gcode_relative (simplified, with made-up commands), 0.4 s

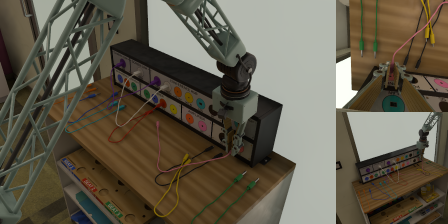R -58 -772 76, 0 -12 -99, 100 0 0, 11. Base. Camera -547 -4 817, 61 -57 -56, -69 -73 0

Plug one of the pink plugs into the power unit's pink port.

G91 G1 X-0.7 Y-7.2 Z-0.9 A0.0 B0.0 C0.0 S0.0
